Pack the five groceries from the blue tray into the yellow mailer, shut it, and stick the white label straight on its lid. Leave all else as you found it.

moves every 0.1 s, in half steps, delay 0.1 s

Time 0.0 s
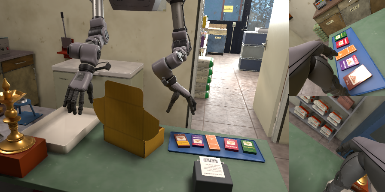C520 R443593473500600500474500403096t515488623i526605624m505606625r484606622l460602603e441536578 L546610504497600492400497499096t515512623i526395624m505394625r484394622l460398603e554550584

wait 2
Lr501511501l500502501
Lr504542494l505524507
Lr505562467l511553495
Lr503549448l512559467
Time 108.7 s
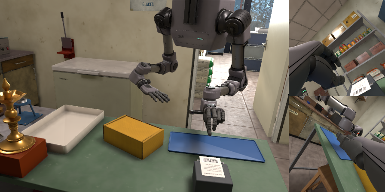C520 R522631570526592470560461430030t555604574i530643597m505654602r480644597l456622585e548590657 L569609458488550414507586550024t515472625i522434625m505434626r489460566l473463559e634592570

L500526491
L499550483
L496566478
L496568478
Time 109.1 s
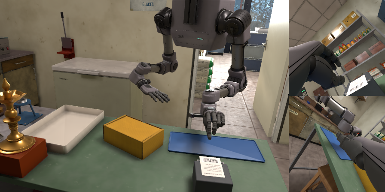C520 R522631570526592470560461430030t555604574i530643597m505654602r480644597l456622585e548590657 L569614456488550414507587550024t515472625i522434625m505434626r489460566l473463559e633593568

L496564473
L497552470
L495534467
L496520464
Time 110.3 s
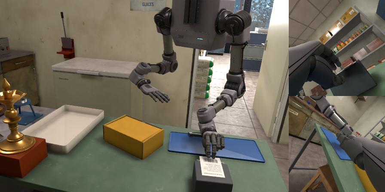C520 R522631570526592470560461430030t555604574i530643597m505654602r480644597l456622585e548590657 L567630442488550414507587550023t515472625i522434625m505434626r489460566l473463559e626597554

Li500505500m500505500
Lt500498500i500505500m500504500
Lt500498500i500505500m500504500
Lt500497500i500505500m500505500
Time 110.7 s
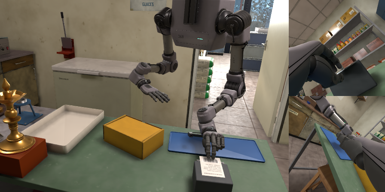C520 R522631570526592470560461430030t555604574i530643597m505654602r480644597l456622585e548590657 L567630442488550414507587550011t515467624i522440625m505441625r489460566l473463559e626597554

Lt500497500i499505500m500504500
Lt500497500i499505500m500505500
Lt500497501i500505500m500504500
Lt500498501i500501500m500499500
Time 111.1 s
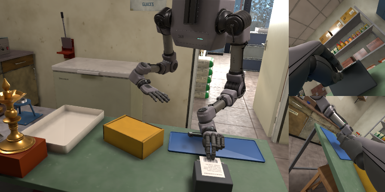C520 R522631570526592470560461430030t555604574i530643597m505654602r480644597l456622585e548590657 L567630442488550414507587550003t515464624i521446626m505446625r489460566l473463559e626597554

Lt500496499i500503499m500502499
Lt501492496i500505497m500504497r500500497l500499498
Lt501490496i499507497m500506497l500500497
L500500500m500506497r500500497
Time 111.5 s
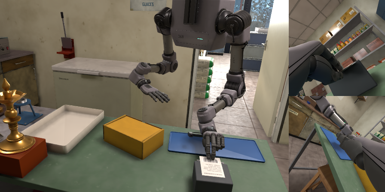C520 R522631570526592470560461430030t555604574i530643597m505654602r480644597l456622585e548590657 L567629442488550414507587550001t515462624i521447626m505446625r489460565l473463559e626597554

L502492504r500500497l500500498
L501482506l500500498
L500476509i499508497r500500497l500500498
L502472513m500506498r500499497l500500498
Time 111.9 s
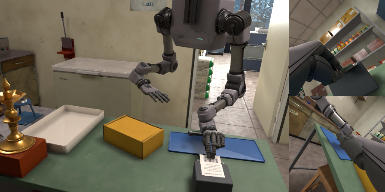C520 R522631570526592470560461430030t555604574i530643597m505654602r480644597l456622585e548590657 L567628442488550414507587549000t515460623i521447625m505448625r489460561l473462556e627597554

L502468514
L502462514t501493497m500504498r500499497l500499498
L503454521
L505450529
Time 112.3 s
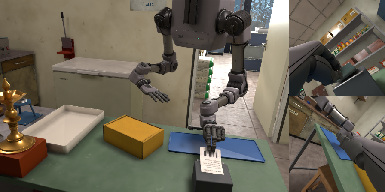C520 R522631570526592470560461430030t555604574i530643597m505654602r480644597l456622585e548590657 L567621445488550414507586550000t515460623i521449625m505449625r488459558l473462553e630596557

L504448531t501492497i500505498r500499499l500499499
L504448531
L504450527
L503456525l500499499
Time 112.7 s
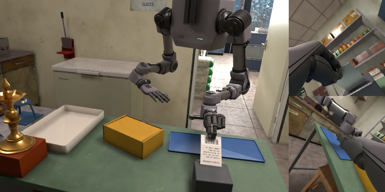C520 R522631570526592470560461430030t555604574i530643597m505654602r480644597l456622585e548590657 L568611451488550414507586550000t515460623i521449625m505449624r488458556l473461552e635594562

L502472514
L501490506
hold
hold
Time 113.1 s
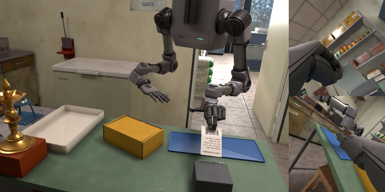C520 R522631570526592470560461430030t555604574i530643597m505654602r480644597l456622585e548590657 L569605455488550414507586550000t515460623i521449625m505449624r488457556l472460551e637593565

hold
hold
R474500483500498500500 L482500509498516501500
R448502465501496502500 L464498517498530501500
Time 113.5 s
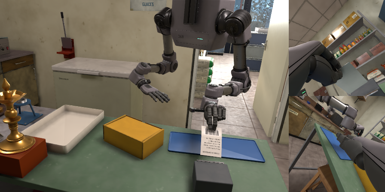C520 R522631570526592470560461430030t555604574i530643597m505654602r480644597l456622585e548590657 L569605455488550414507586550000t515460623i521449625m505449624r488457556l472460551e637593565

R425502450501494502500 L454498520498538501500
R418502444501492502500 L454498520498538501500
R410502441503492501500 L453500522498540501500
R408500442503492501500 L450500522498542501500
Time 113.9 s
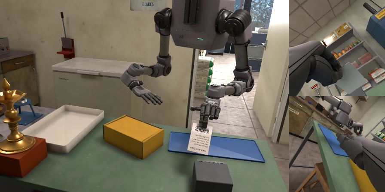C520 R509632561526592472563461433030t555604574i530643597m505654602r480644597l456622585e534595647 L560604459468549419518587545000t515460623i521449625m505449624r488457556l472460551e641592564

R408498442501492502500 L452498521498542501500
R410498441501492502500 L453498522498540501500
R411498443501492502500 L452496521500540500500
R411498445502494504500 L452496521500540500500
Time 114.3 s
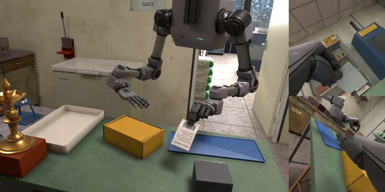C520 R490632549528593474567462436030t555604574i530643597m505654602r480644597l456622585e515597630 L549604464447548430530588537000t515460623i521449625m505449624r488457556l472460551e644591559

R411496443502494504500 L454494520500540500500
R409496444502494504500 L452496521500540500500
R411494447501492502500 L452496521500540500500
R411492445501492502500 L451494519499542498500
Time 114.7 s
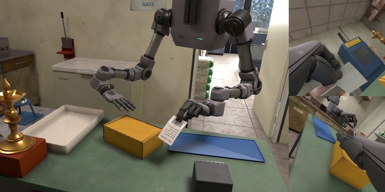C520 R472631538527593477571464439030t555604574i530643597m505654602r480644597l456622585e500592613 L538603469430548447539588528000t515460623i521449625m505449624r488457556l472460551e645592551

R425492454502494504500 L451492519501540497500
R442494468 L451494519501540497500
R468496484 L452496521501540497500
L454496520501540497500
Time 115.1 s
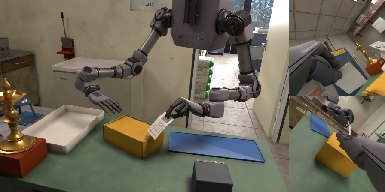C520 R456630529528594479574465443030t555604574i530643597m505654602r480644597l456622585e486580597 L528602474418549469546587516000t515460623i521449625m505449624r488457556l472460551e641594544

L454496520501540497500
R501502502 L454498520502540499500
L455496517502540499500
L457496516502540499500
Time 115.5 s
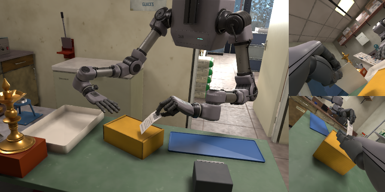C520 R455630528527594479574466442030t555604574i530643597m505654602r480644597l456622585e485579596 L518602479414550493550587502000t515460623i521449625m505449624r488457556l472460551e632595535

L458496518502540499500
L459498517500540500500
L460500519500540500500
L459500517502540499500
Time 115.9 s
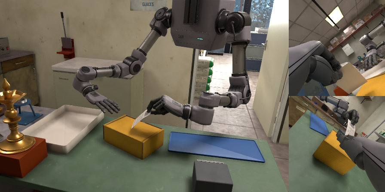C520 R455630528527594479574466442030t555604574i530643597m505654602r480644597l456622585e485579596 L509601484415550518549586488000t515460623i521449625m505449624r488457556l472460551e619596526

L460502519503538501500
L461504516503540501500
L464508517500538500500
L466508516499534498500
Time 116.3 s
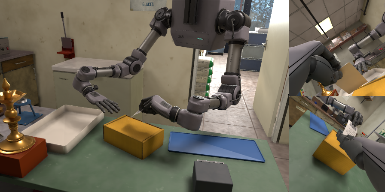C520 R454630528527594479574466442030t555604574i530643597m505654602r480644597l456622585e485579596 L501602489423549541543587477000t515460623i521449625m505449624r488457556l472460551e603593518

L477506511499522498500
L491502504499510498500
hold
hold
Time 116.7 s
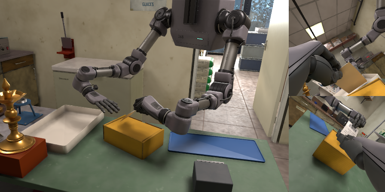C520 R454630528527594479574466442030t555604574i530643597m505654602r480644597l456622585e485579596 L497603491431550553539587469000t515460623i521449625m505449624r488457556l472460551e593589513

L498516501498500501500
L498534501497502504500
L500542500497502504500
R503500496 L503540496
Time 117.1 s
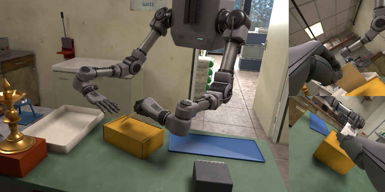C520 R455630528527594479574466442030t555604574i530643597m505654602r480644597l456622585e485579596 L497606492431550553538587468000t515460623i521449625m505449624r488457556l472460551e592589513

R521508483 L507538492
R542514467 L513536489
R557520457 L518536487
R561518455 L516536488
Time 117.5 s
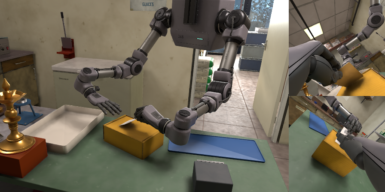C520 R458631525527594479574466442030t555604574i530643597m505654602r480644597l456622585e488580594 L498614490431550553537587467000t515460623i521449625m505449624r488457556l472460551e590587510

R558518454 L513536489
R558520454 L511536490
R545526465 L508524494
R528528480 Li500506498m500502499
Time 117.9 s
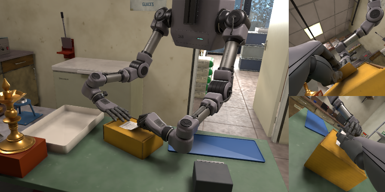C520 R470635515527594479574466442030t555604574i530643597m505654602r480644597l456622585e496583588 L501622488431549553537587467000t515460623i521449625m505449624r488457556l472460551e589585506

R508528494504500503500
R498526501505500506500 L500500500
R492522506507500510500
R491524509508500512500 Lt500494498i500504498
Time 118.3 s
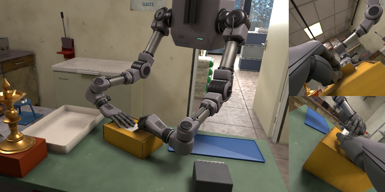C520 R474640513526595480575468442031t555604574i530644596m505656599r480645596l456622585e498582585 L501623488431550553538587467000t515460623i521449625m505449624r488457556l472460551e588584506

R493522508509502509500m500495505r500499502l500501500 L500496500t500498500i500501500m500501500
R497520508i500497504m500493508r501496506l500501500 L500492500t500501500i500499500m500499500
Ri499494508m500493509r501494508l500499502
R499516507510502506500i499493509m500490512r501495507l501497503 Li500499500m500499500
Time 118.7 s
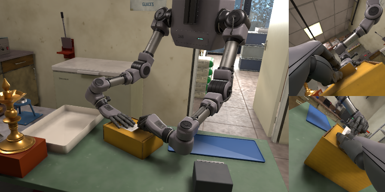C520 R472642513523595481576470442035t555604574i531648590m505660593r479650591l455624583e498582585 L501622488431550553538587467000t515461624i521448625m505449625r488457556l472460551e589584506

Rm500489513r501494508l501497504 Lt500500499i500498500m500498500
Ri499494508m500488514r501493509l501497503 L504498498t500502499i500496500m500496500
Ri499493509m500488514r501493509l500498502 L508498494t500505500i501493500m500493500r500501503l500501502
Ri499491510m500487515r501492509 L514498491t500506500i501492500m500493500r500502506l501502505
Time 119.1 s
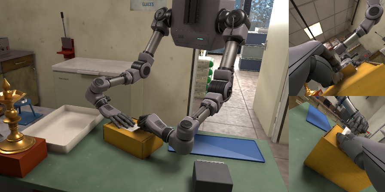C520 R472641513523595480576470442034t555604574i531647592m505659595r479649592l456623584e498582585 L501622488431550553538587467003t515465623i521446625m505446624r488457556l472460551e589585506

Ri499490511m500487515r501492509 L518498487t500505500r500503506l501502506
Ri499490511m500486516r501492509l500498502 L521496483m500497501r500501506l500501505
Rm500486516r501490511 L525496479m500499501r500500504l500500504
Ri499490511m500485516r501489512 L529498477r500500503
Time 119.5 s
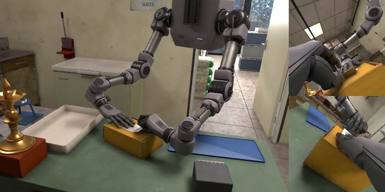C520 R472641513523595480576469442033t555604574i531646593m505658596r480648594l456622585e498582585 L502622487431549553537587468018t515472624i522439625m505439625r489460563l473462557e590584505

Ri499489512m500486515r501488512l500498502 L530498479
Ri499488512m500485516r501488513 L526498481r500500501
Ri498488512m500484516r501488513l500498502 L520498486t500499500
Ri499488512m500483517r501488512l500500501 Lt500497500
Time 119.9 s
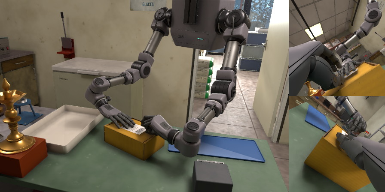C520 R473641512523595480576469442032t555604574i531645595m505657598r480646595l456621586e498582585 L507621483431550553537587467019t515472624i522438625m505439625r489460566l473462559e592584503

Rm500483517 Lt500496500
Rm500483517r501488511 Lt500496500
Ri499489512m500482517r501488511l500501499
Rl500501498
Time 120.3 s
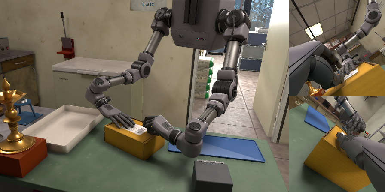C520 R473640512524595479575468443031t555604574i530644596m505655600r480645597l456621587e498582585 L508621482431550553538587467015t515469624i522438625m505439625r489460566l473462559e593584503

Rr501488511l500502498 L499502507
Ri499490510m500482517r501488512l500500499 L500502509
Rm500481517
hold
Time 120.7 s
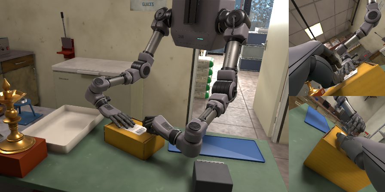C520 R473640512524595479575468443030t555604574i530643597m505655600r480644597l456622585e498582585 L508621483431550553538587467014t515468624i522438625m505439625r489460566l473462559e593584503

hold
R496510515513502509500m500481517r501489511 L514484491
R500494513512502506500i499490509 L528466480
R512488501504502500500i499490509 L540448472
